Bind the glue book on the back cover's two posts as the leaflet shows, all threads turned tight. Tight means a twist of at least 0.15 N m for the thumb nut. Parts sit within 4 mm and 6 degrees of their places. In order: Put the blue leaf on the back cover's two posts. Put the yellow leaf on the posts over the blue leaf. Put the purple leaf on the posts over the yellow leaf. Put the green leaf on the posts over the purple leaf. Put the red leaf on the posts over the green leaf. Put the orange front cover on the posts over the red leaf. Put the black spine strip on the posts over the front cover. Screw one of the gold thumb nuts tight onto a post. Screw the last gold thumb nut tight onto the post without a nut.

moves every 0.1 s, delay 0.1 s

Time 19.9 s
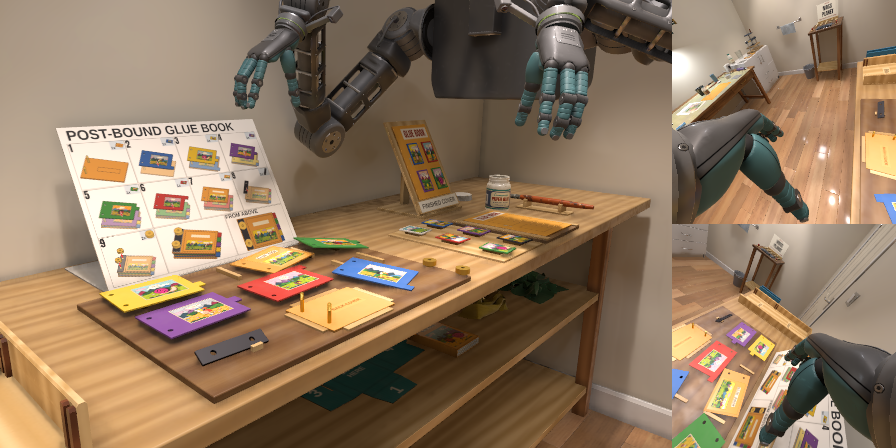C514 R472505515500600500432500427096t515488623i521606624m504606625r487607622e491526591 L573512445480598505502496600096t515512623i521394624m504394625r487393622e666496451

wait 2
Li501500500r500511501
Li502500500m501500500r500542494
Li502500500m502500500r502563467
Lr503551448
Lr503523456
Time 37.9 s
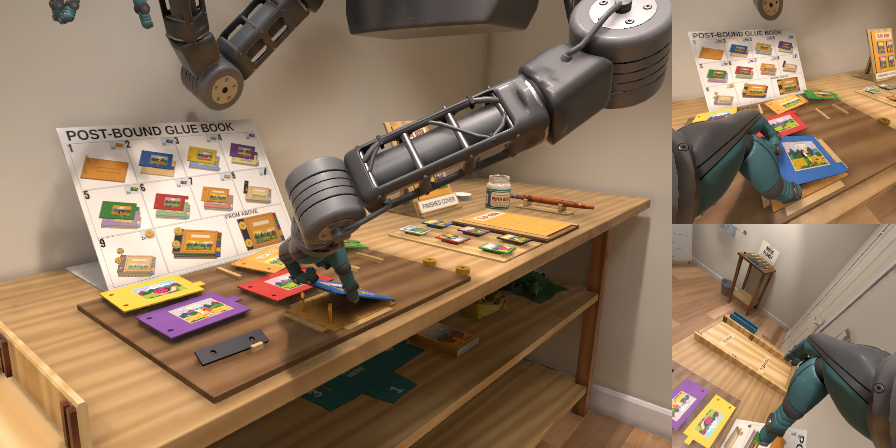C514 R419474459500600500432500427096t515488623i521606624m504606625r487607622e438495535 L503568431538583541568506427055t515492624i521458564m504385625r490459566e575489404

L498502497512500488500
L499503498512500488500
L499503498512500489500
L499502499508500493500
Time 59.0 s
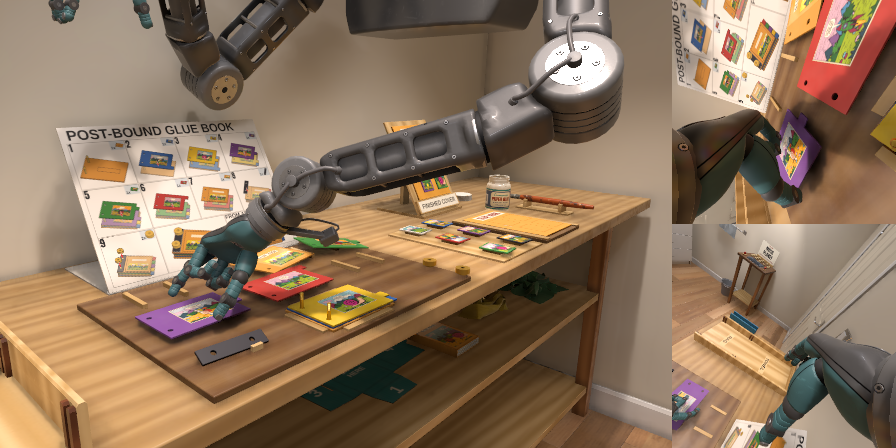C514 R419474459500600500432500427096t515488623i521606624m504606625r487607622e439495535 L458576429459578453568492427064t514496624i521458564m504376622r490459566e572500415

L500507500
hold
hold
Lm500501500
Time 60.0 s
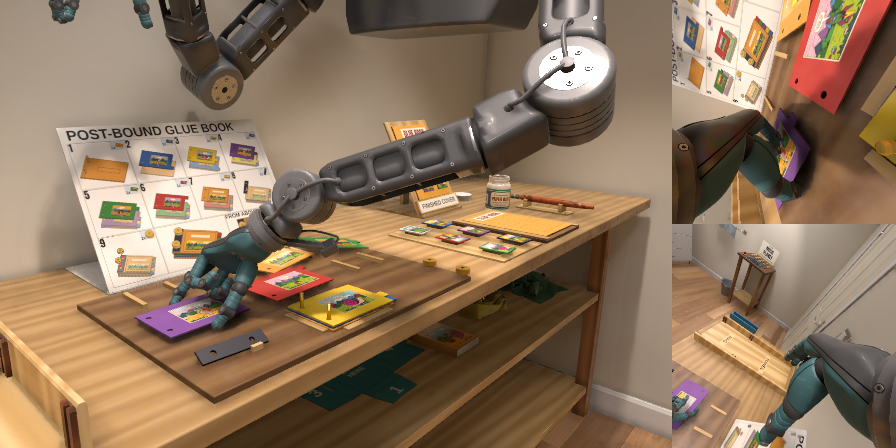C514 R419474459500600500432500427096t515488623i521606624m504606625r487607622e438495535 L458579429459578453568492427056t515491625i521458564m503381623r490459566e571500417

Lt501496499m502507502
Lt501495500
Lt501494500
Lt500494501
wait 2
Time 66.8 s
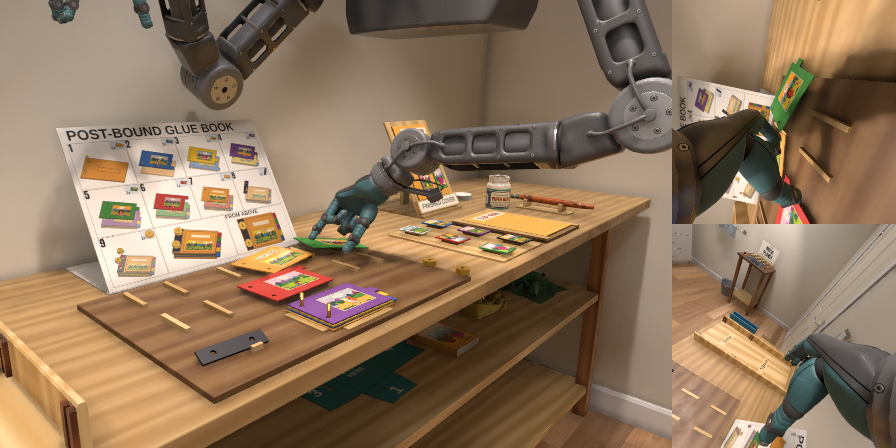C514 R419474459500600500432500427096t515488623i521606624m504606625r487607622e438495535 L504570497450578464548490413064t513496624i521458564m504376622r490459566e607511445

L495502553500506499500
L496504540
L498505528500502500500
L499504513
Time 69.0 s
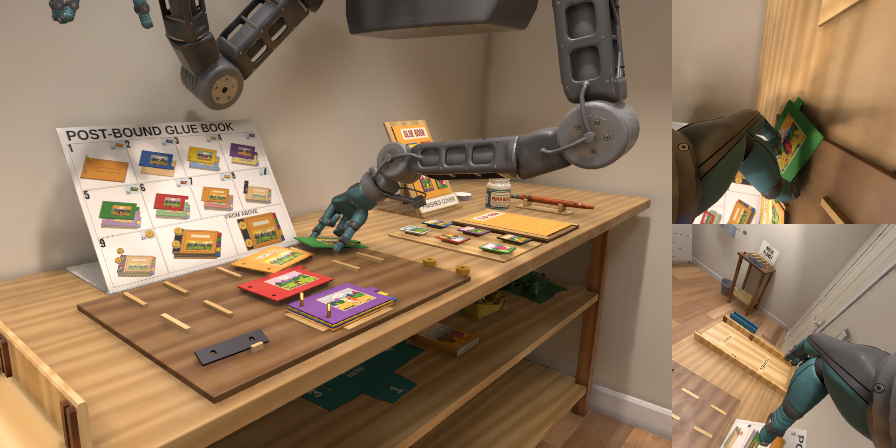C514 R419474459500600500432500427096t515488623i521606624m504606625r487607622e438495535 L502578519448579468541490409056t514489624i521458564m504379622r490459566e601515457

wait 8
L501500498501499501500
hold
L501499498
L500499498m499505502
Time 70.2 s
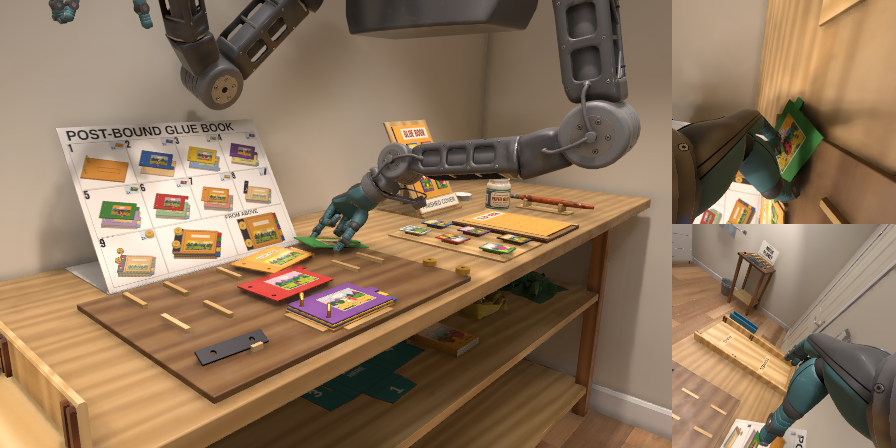C514 R419474459500600500432500427096t515488623i521606624m504606625r487607622e438495535 L502578519447579468542491410056t514489624i521458564m504379622r490459566e602515458

hold
hold
L500499498
L500498498
hold
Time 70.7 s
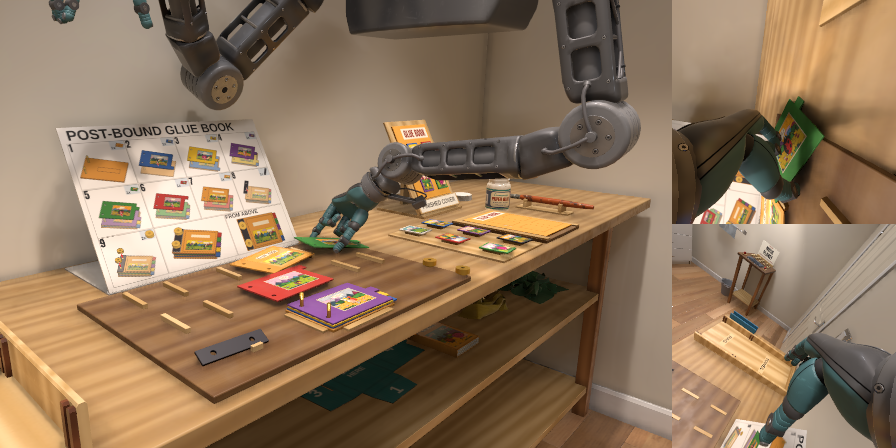C514 R419474459500600500432500427096t515488623i521606624m504606625r487607622e439495535 L502578519447579468542491410055t514489624i521458564m503381623r490459566e602515457

L500499500m500503501
Lt501498500m500504501
Lt501497501
Lt501496501m500504501
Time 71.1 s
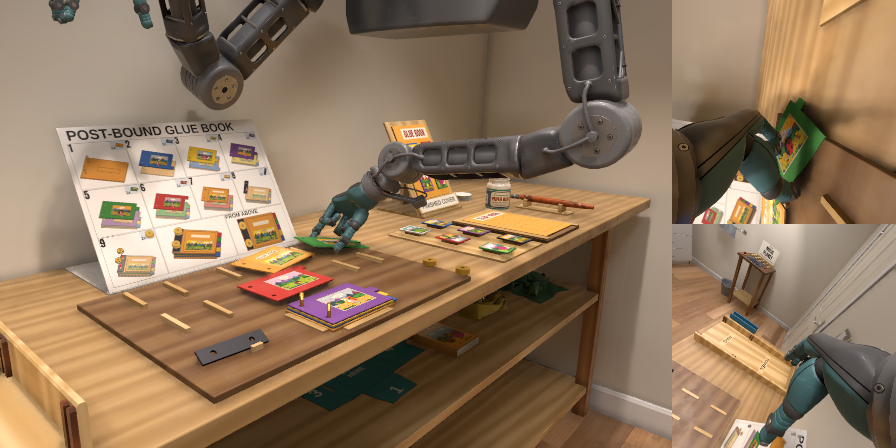C514 R419474459500600500432500427096t515488623i521606624m504606625r487607622e439495535 L502577519447579468542491410055t514491624i521458564m503383624r490459566e602515457

Lt501495501
Lt501494500m500504502
Lt500495499m501507502
hold
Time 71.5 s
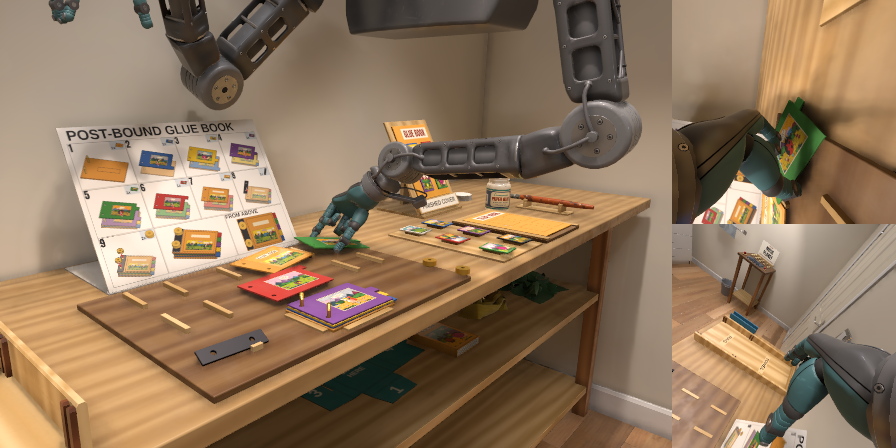C514 R419474459500600500432500427096t515488623i521606624m504606625r487607622e438495535 L502577519447579468542491410054t515489625i521458564m503383624r490459566e602515457

Lt499497498
hold
Lt500495499
Lt500493500
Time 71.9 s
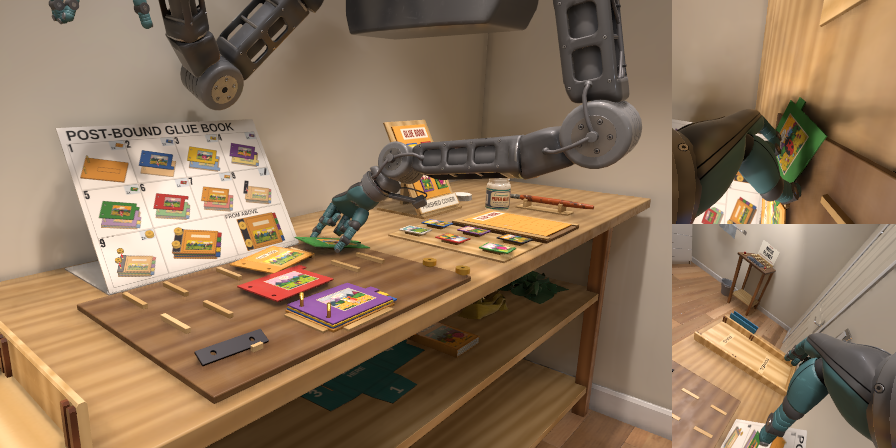C514 R419474459500600500432500427096t515488623i521606624m504606625r487607622e438495535 L502577519447579468542491410054t515491624i521458564m504384624r490459566e602515457

hold
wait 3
L500488500e498500493
L500475498e500499490
L500465488501500499500
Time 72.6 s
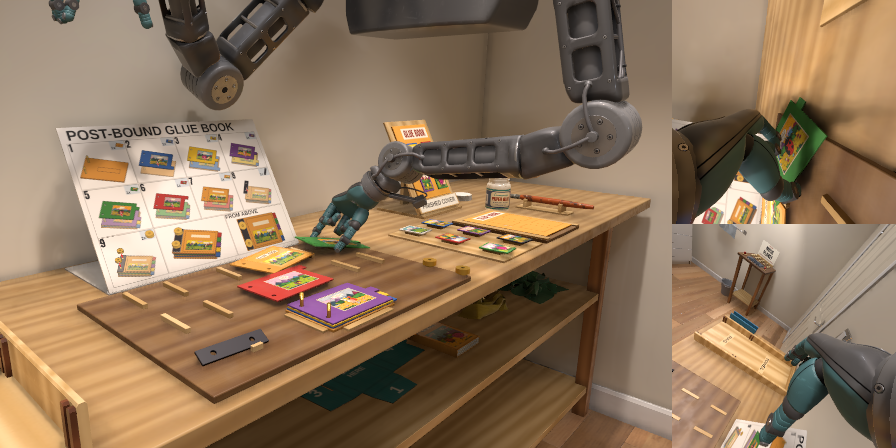C514 R419474459500600500432500427096t515488623i521606624m504606625r487607622e438495535 L502574519447578468542491410054t515490624i521458564m504384624r490459566e601515455

L502465477502499498500
L502473459502497497500
L502484445503495496500
L502493437504494495500
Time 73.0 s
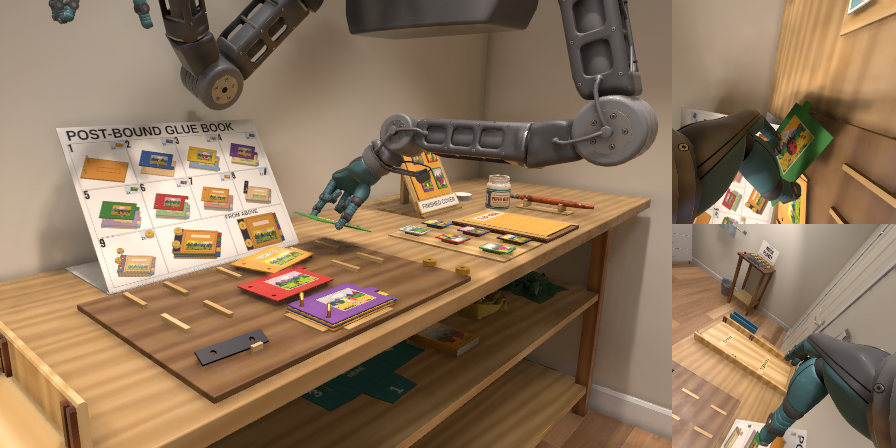C514 R419474459500600500432500427096t515488623i521606624m504606625r487607622e438495535 L502563511449580469543492410054t515490624i521458564m504384624r490459566e604513448

L501496436505493494500
L502498437506492494500
L501499437506492494500
L502501436506492494500
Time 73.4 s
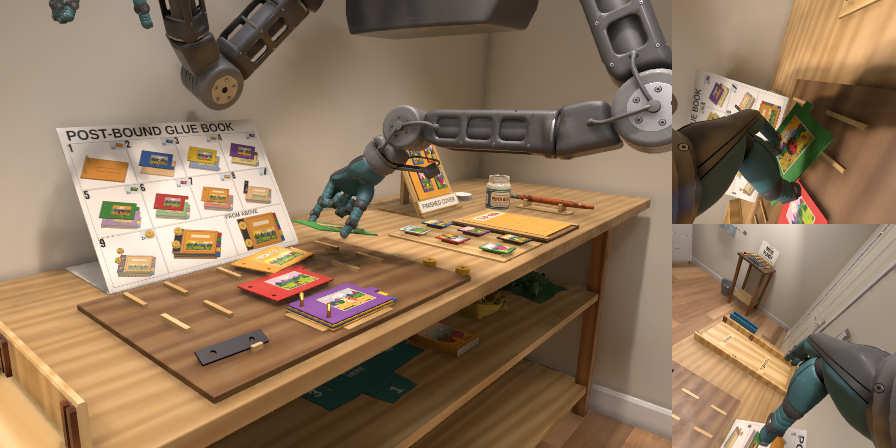C514 R419474459500600500432500427096t515488623i521606624m504606625r487607622e438495535 L504561482460587470552495415054t515490624i521458564m504384624r490459566e609503426

L502502436506492494500
L502505436506492494500
L502507438506493494500
L502509441505494495500
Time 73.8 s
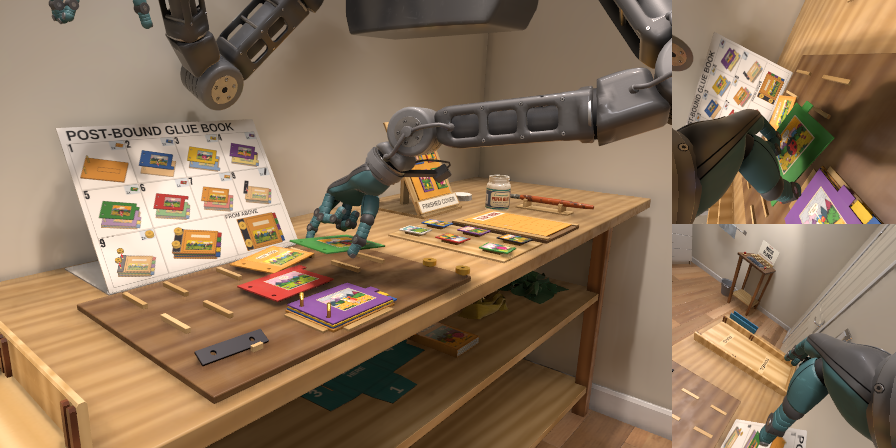C514 R419474459500600500432500427096t515488623i521606624m504606625r487607622e438495535 L506563457471592474561497421054t515490624i521458564m504384624r490459566e611492413

L502511447504495497500
L502514461503497498500
L501514477
L500510491
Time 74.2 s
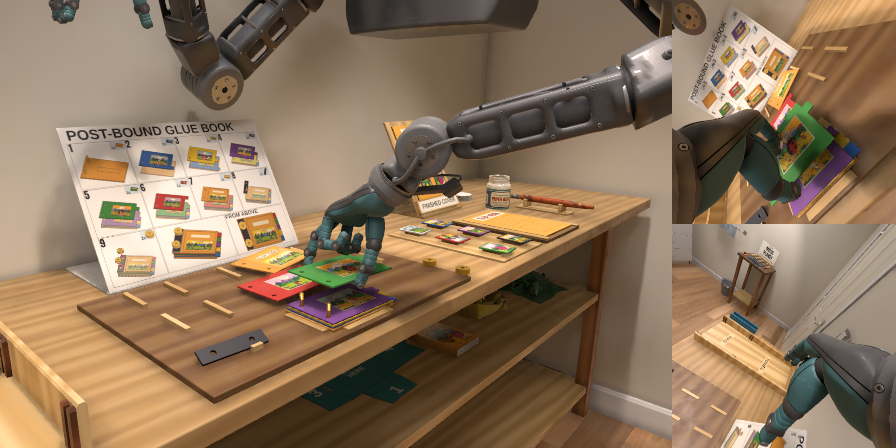C514 R419474459500600500432500427096t515488623i521606624m504606625r487607622e438495535 L507567438476594477566498425054t515490624i521458564m504384624r490459566e611486407

L501504498500499499500
hold
L500499501500500500500
hold
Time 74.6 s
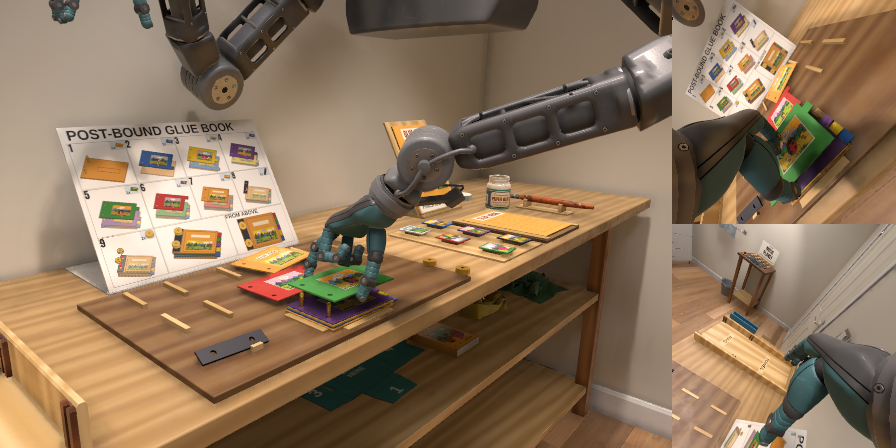C514 R419474459500600500432500427096t515488623i521606624m504606625r487607622e438495535 L507569436477595477566498425054t515490624i521458564m504384624r490459566e610486407

L500500500
hold
L500502500
L499504500501501500500
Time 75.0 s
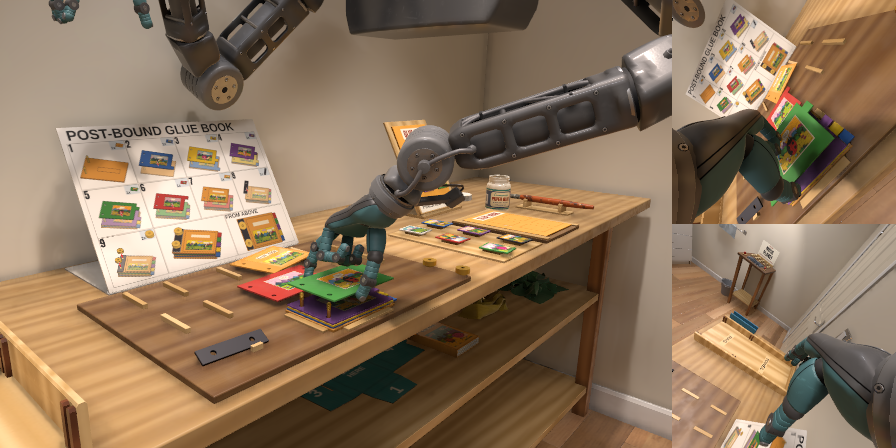C514 R419474459500600500432500427096t515488623i521606624m504606625r487607622e438495535 L507569436476594477566498425054t515490624i521458564m504384624r490459566e610486406

L499506500
L499505500
L500505500
L501504501
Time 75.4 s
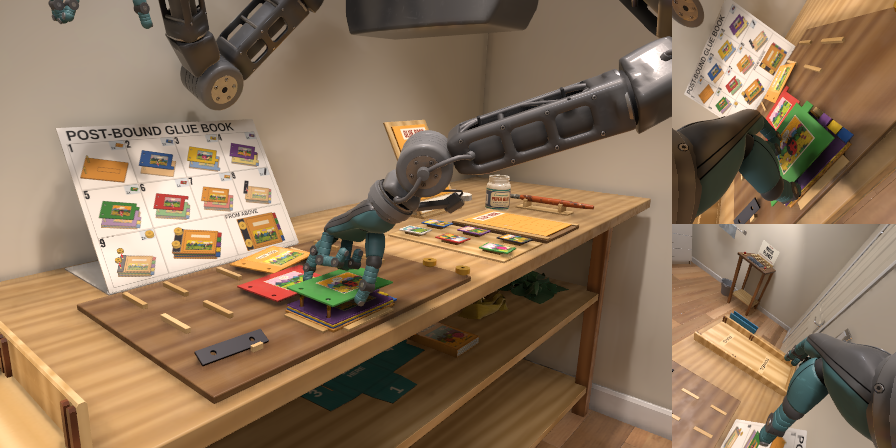C514 R419474459500600500432500427096t515488623i521606624m504606625r487607622e438495535 L507571436476595478565499424054t515490624i521458564m504384624r490459566e609486406

L500504500
L500505500
L500504500
hold
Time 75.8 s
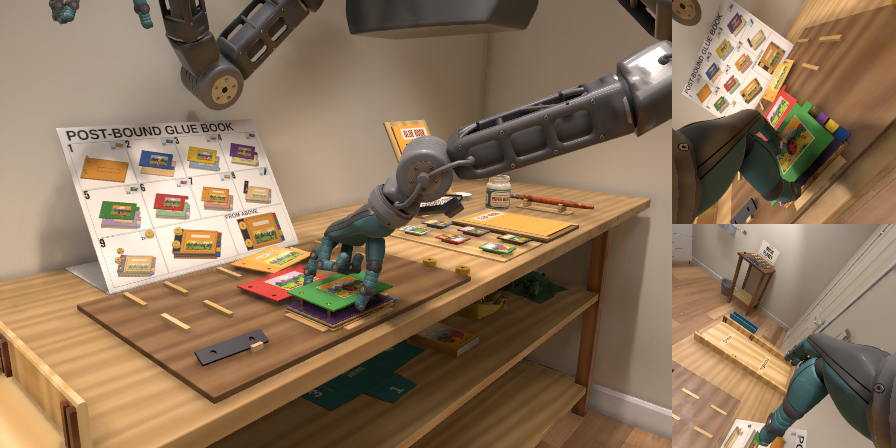C514 R419474459500600500432500427096t515488623i521606624m504606625r487607622e438495535 L507573436476595478565499424054t515490624i521458564m504384624r490459566e609487407

hold
hold
L500503500500500499500
L500506499
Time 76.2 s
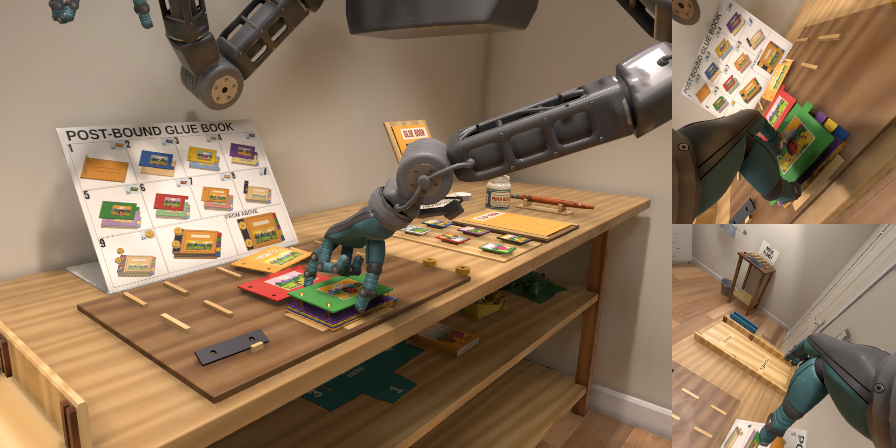C514 R419474459500600500432500427096t515488623i521606624m504606625r487607622e438495535 L507573436476595478565499424054t515490624i521458564m504384624r490459566e609487407

L500507500
L500506500
hold
hold
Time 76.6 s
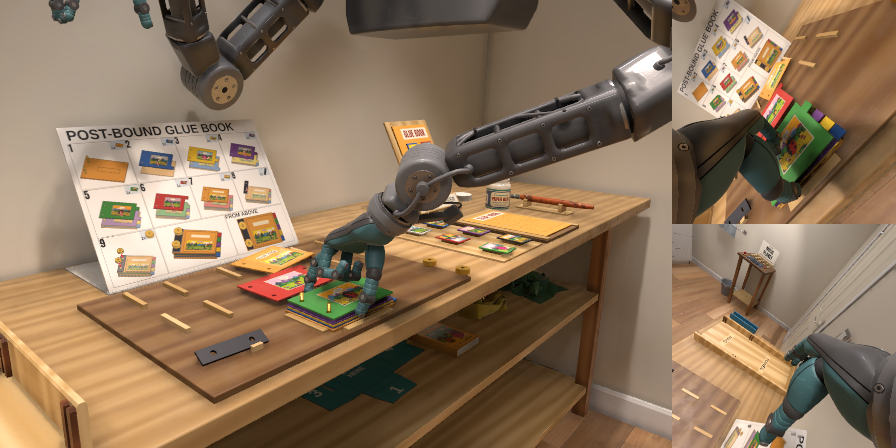C514 R419474459500600500432500427096t515488623i521606624m504606625r487607622e438495535 L507576436477595478565498424054t515490624i521458564m504384624r490459566e608488407

hold
Lt498507500m500494498
Lm500493498
Lt498507500m500493498
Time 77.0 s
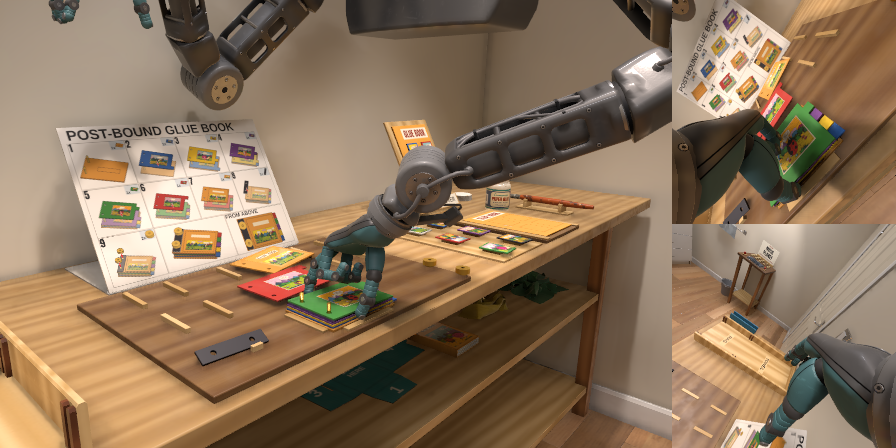C514 R419474459500600500432500427096t515488623i521606624m504606625r487607622e438495535 L507576436477595478565498424058t514493624i521458564m504381623r490459566e608488407

Lt499505500m500495498
Lt500502500m500499499
Lt500499500
Lt500497500
Lm500500501
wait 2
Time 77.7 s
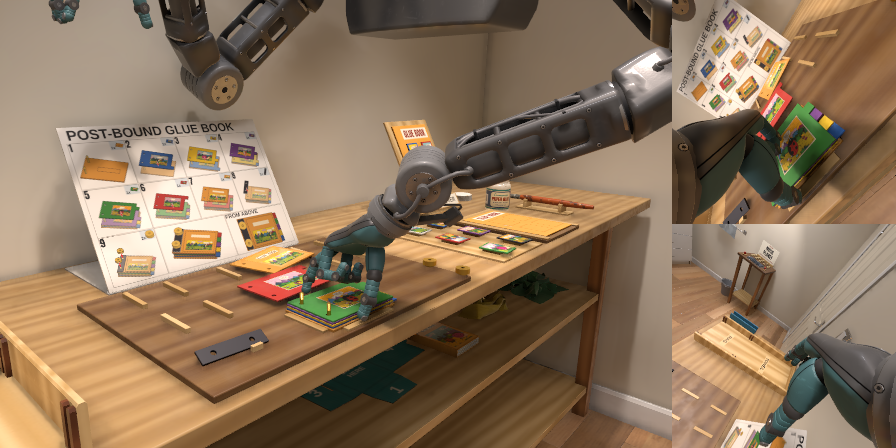C514 R419474459500600500432500427096t515488623i521606624m504606625r487607622e438495535 L507576436477595478565498424064t513496624i521458564m504376622r490459566e608488407

L497492505499499501500
L492485512498499502500
L481485528494498505500
L471491542489497508500
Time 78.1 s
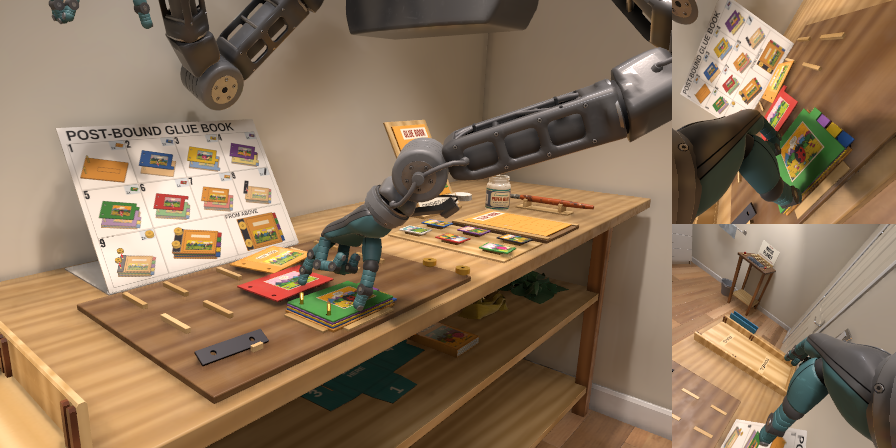C514 R419474459500600500432500427096t515488623i521606624m504606625r487607622e438495535 L505572439476594476566498425064t513496624i521458564m504376622r490459566e608489408

L466497552487496510500
L467500549487495510500
L474504536490496508500
L482506525493498505500
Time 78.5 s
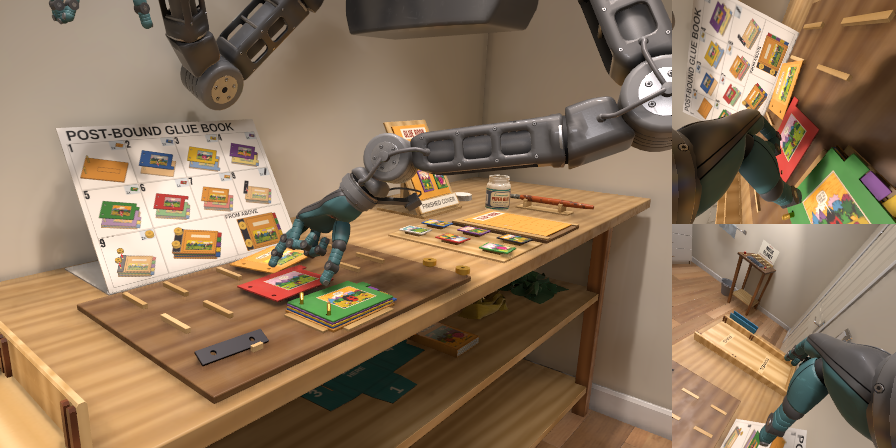C514 R419474459500600500432500427096t515488623i521606624m504606625r487607622e438495535 L490571459465584458570494429064t513496624i521458564m504376622r490459566e603507430

L492505511
hold
hold
L500500500
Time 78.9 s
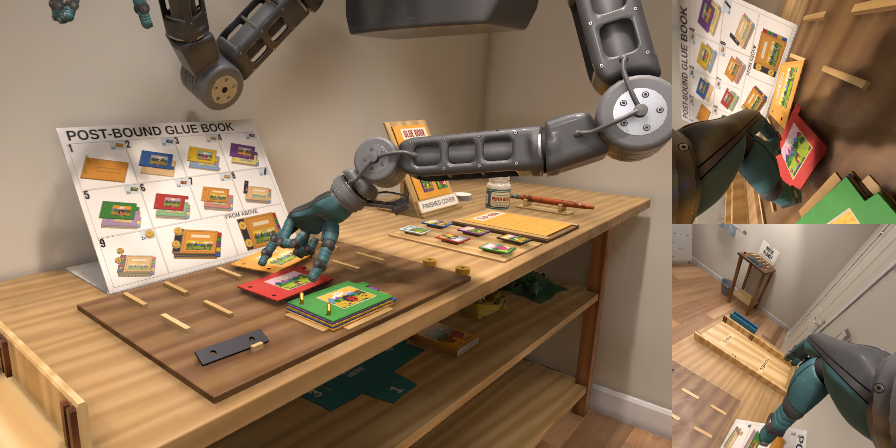C514 R419474459500600500432500427096t515488623i521606624m504606625r487607622e438495535 L488572461464582456571493430064t513496624i521458564m504376622r490459566e602509434

L500500501
L500504501
L501511500
L500515500
L500515500
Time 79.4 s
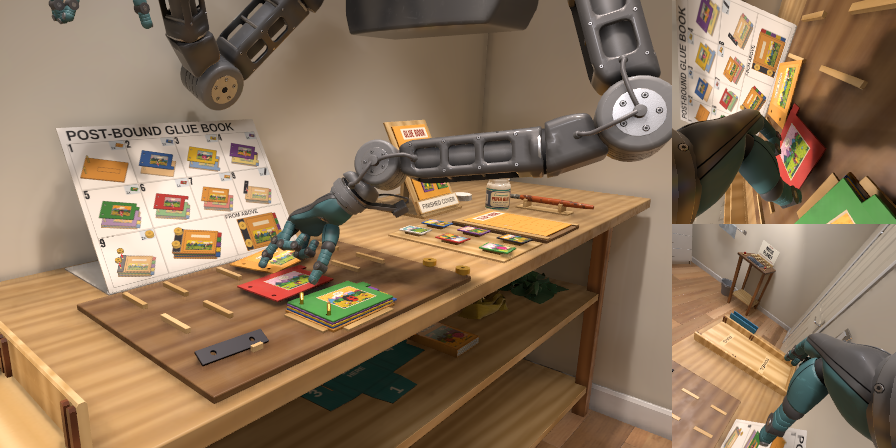C514 R419474459500600500432500427096t515488623i521606624m504606625r487607622e438495535 L488574462464582456571493430064t513496624i521458564m504376622r490459566e601509435

L500510500
hold
Lt501499501
Lt502498502
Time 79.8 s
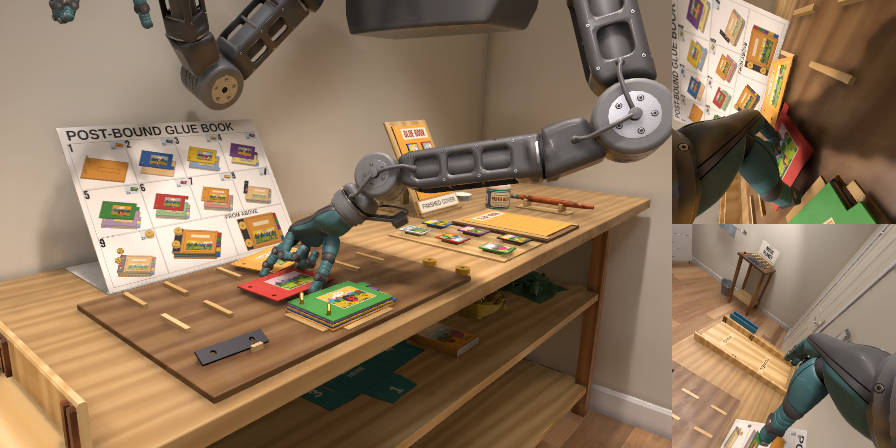C514 R419474459500600500432500427096t515488623i521606624m504606625r487607622e439495535 L488578462464582456571493430064t512496624i521458564m504376622r490459566e601510436

Lt503497502
Lt504496501
Lt505497500
L500501499501500500500t505498499
Lt505500499
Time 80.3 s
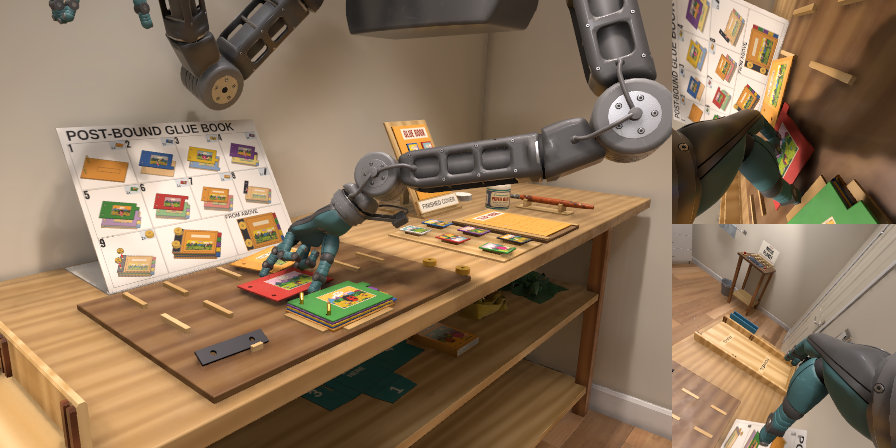C514 R419474459500600500432500427096t515488623i521606624m504606625r487607622e439495535 L488578461464582455571492430064t512496625i521458564m504376622r490459566e601510436

L500501500t505498499
hold
Lt505498500
hold
Lt502496501m500507503
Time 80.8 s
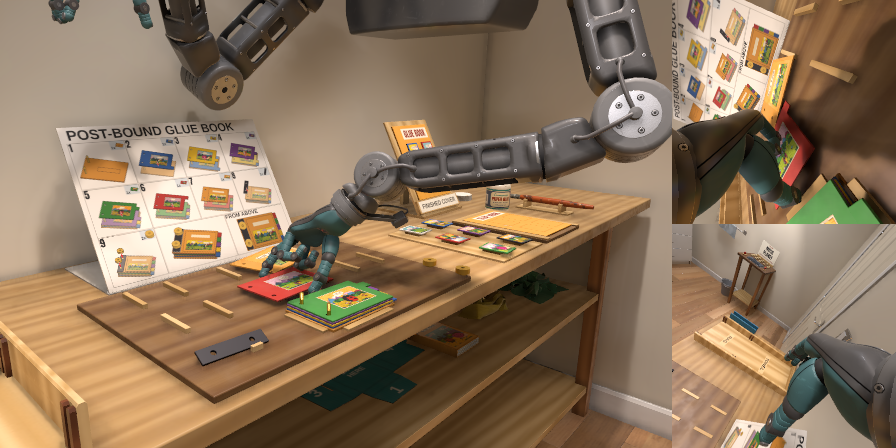C514 R419474459500600500432500427096t515488623i521606624m504606625r487607622e438495535 L488578461464582456571493430064t513496624i521458564m504376622r490459566e601510436

Lt503489501
Lt504488501m500507503
Lt505486500m500507502
Lt504488499m501507502
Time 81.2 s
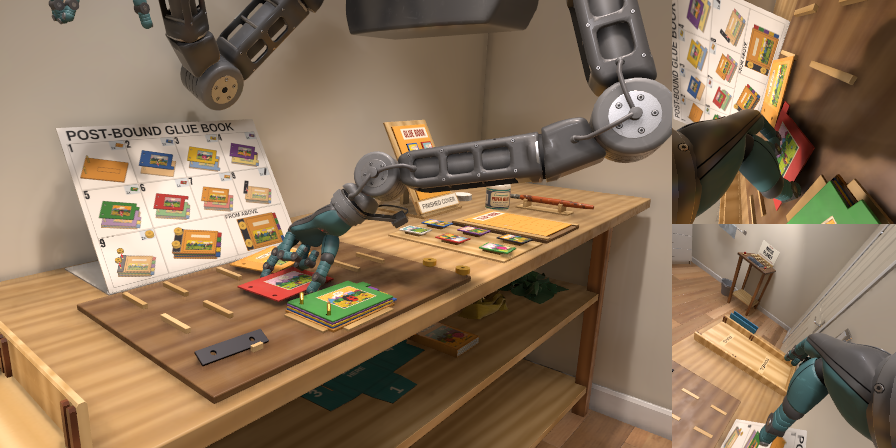C514 R419474459500600500432500427096t515488623i521606624m504606625r487607622e438495535 L488578462464582456571493430054t515489625i521458564m503382625r490459566e601510436

hold
Lt503490499
Lt503492499
Lt502493499
Lt502494500
Lt502495500
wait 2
L503489498
L507477493500501500500
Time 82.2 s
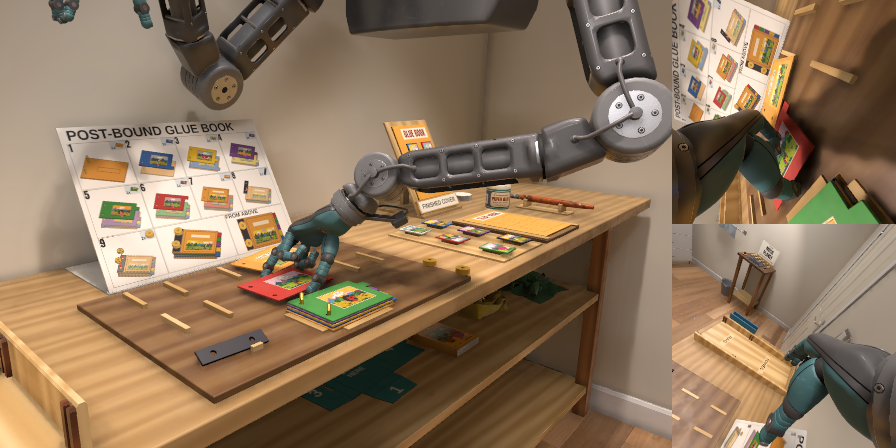C514 R419474459500600500432500427096t515488623i521606624m504606625r487607622e438495535 L488578461464582456571493430054t516489624i521458564m504382625r490459566e601510436

L520472479500502500500
L534477465500504500500
L543486457500505500500
L542494457500505500500
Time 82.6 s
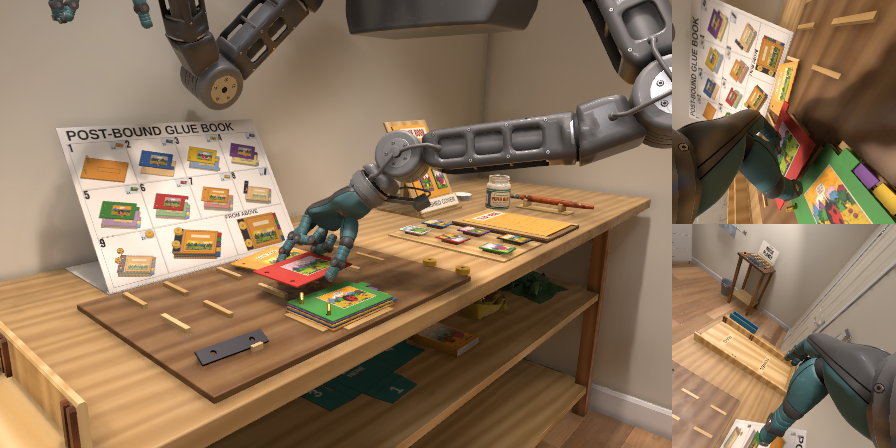C514 R419474459500600500432500427096t515488623i521606624m504606625r487607622e438495535 L500567450462582458567493426054t518489624i521458564m504383625r490459566e612499422

L533503466500504500500
L522507477
L511506489
hold
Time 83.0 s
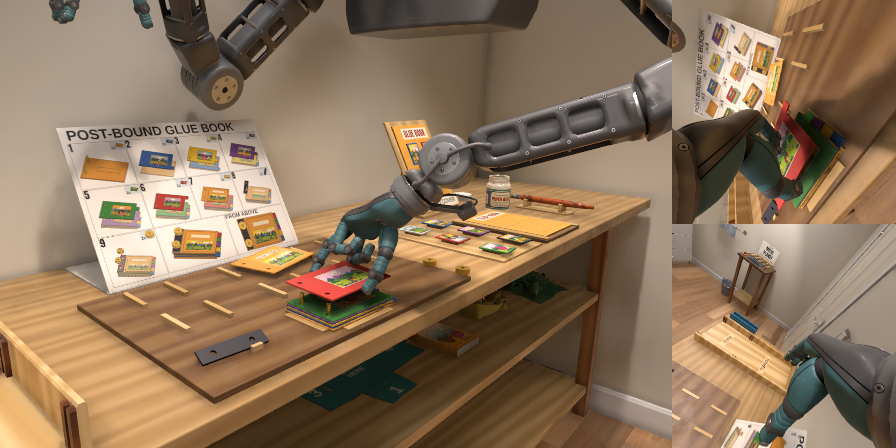C514 R419474459500600500432500427096t515488623i521606624m504606625r487607622e438495535 L510569440461582459565493424054t518489624i521458564m504383625r490459566e620489415

hold
hold
L499503500499501500500
L499505499498502499500
L499506499
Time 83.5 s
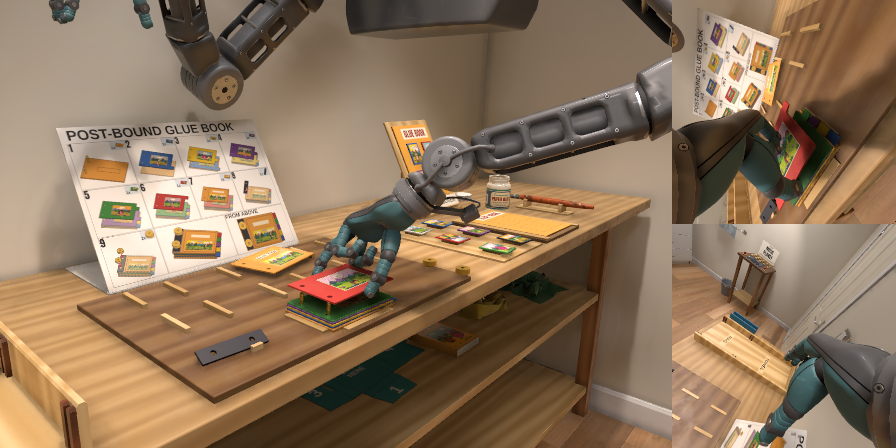C514 R419474459500600500432500427096t515488623i521606624m504606625r487607622e438495535 L510570440461582459564492423054t518489624i521458564m504383625r490459566e619489415

L500505499499500500500
L500504500
L500504501
L499504500
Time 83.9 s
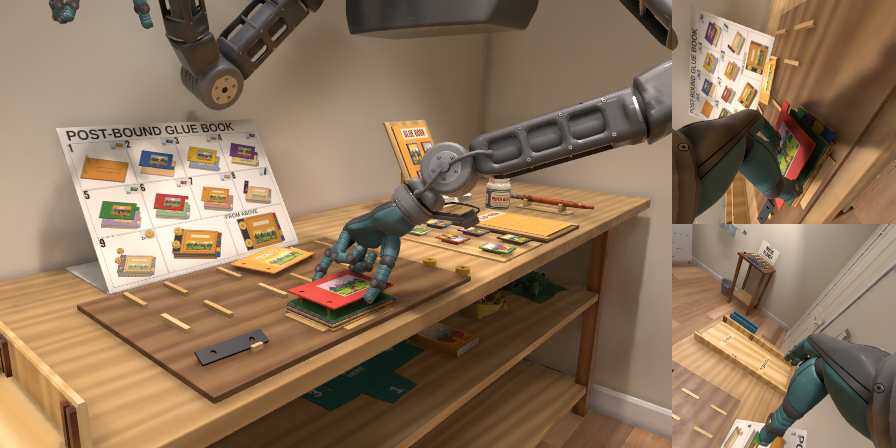C514 R419474459500600500432500427096t515488623i521606624m504606625r487607622e438495535 L510572440461582458564492423054t518489624i521458564m504383625r490459566e619490416

L500504500
L500503500
hold
hold
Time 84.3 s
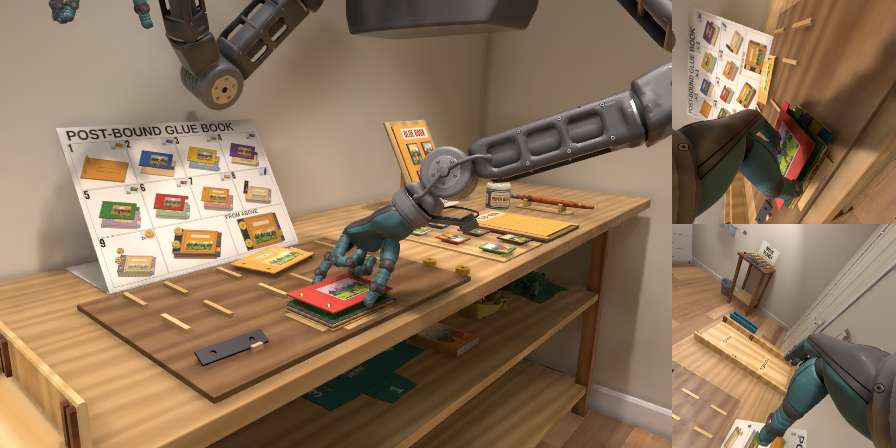C514 R419474459500600500432500427096t515488623i521606624m504606625r487607622e438495535 L510573440461582458564492423054t518489624i521458564m504383625r490459566e619491416

hold
L500504500
L500507500
L500506500
hold
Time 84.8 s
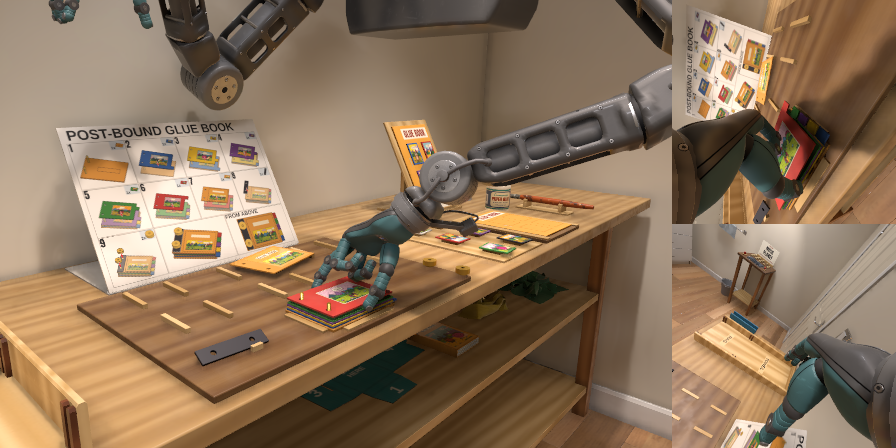C514 R419474459500600500432500427096t515488623i521606624m504606625r487607622e438495535 L510575440461582458564492423054t518489624i521458564m504383625r490459566e618491417

hold
hold
Lt498510500m500493498
hold
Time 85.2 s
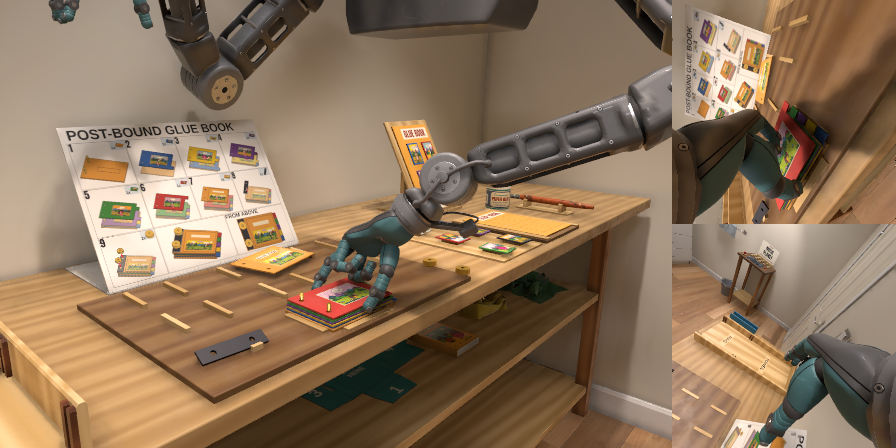C514 R419474459500600500432500427096t515488623i521606624m504606625r487607622e438495535 L510575440461582458564491423054t518489624i521458564m504383625r490459566e618492417

Lt498510499m500493497
Lt498506499m500496497
Lt499501500m500498499
Lt500498501
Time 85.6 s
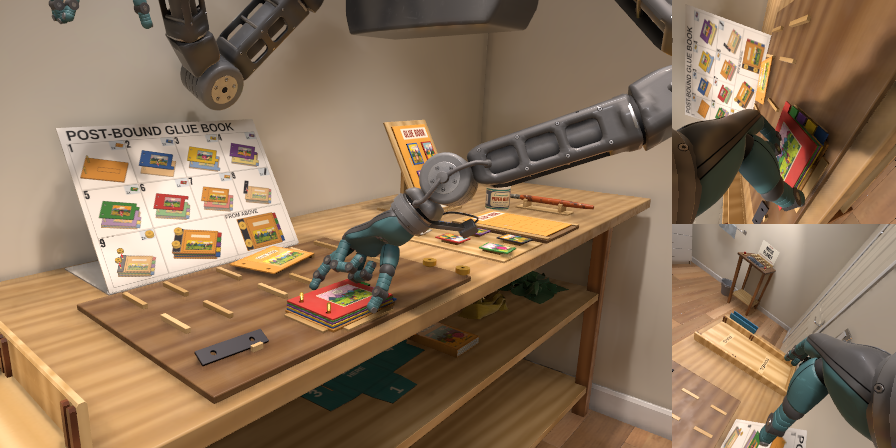C514 R419474459500600500432500427096t515488623i521606624m504606625r487607622e438495535 L510575440461582458564492423069t515500624i521458564m504374621r490459566e618492417

Lm500501500
Lm500501499
Lt500499500
hold
hold
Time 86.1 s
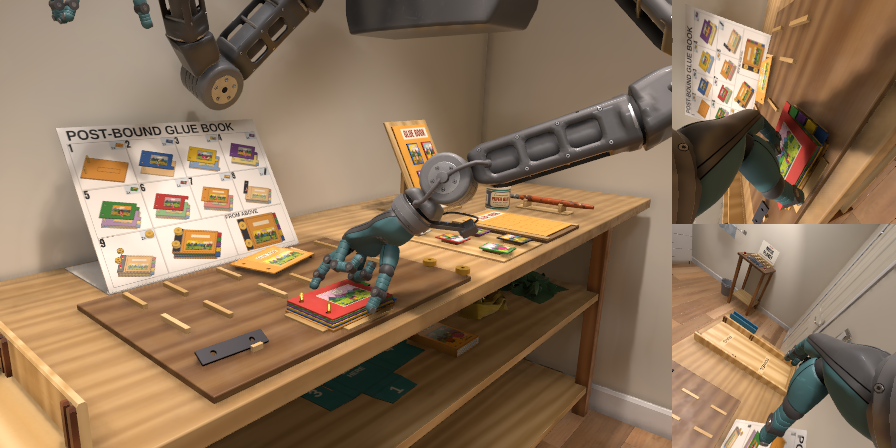C514 R419474459500600500432500427096t515488623i521606624m504606625r487607622e438495535 L510575440461582458564492423066t516497625i521458564m504375621r490459566e618492417

L499491503
L496482508
L487482523500498500500
L478488539501495500500
L472494552501492500500
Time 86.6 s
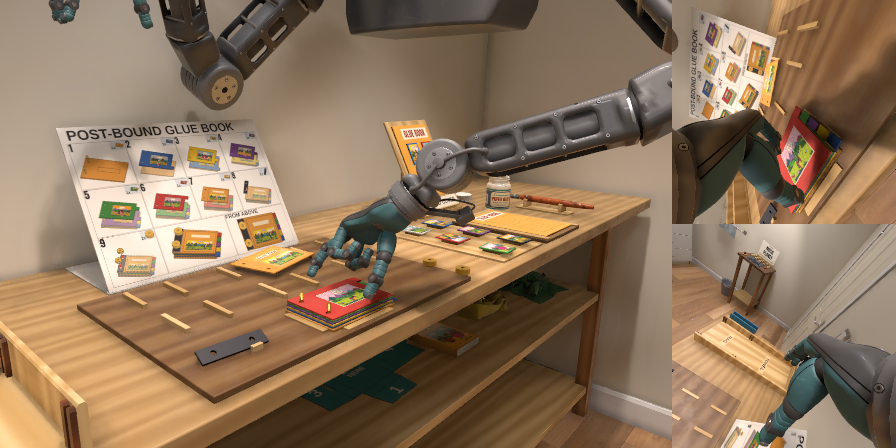C514 R419474459500600500432500427096t515488623i521606624m504606625r487607622e438495535 L507569445461582458565492424066t516498625i521458564m504375621r490459566e616496421

L471496554501491499500
L471498554501490499500
L470499553501490500500
L470501554502490500500
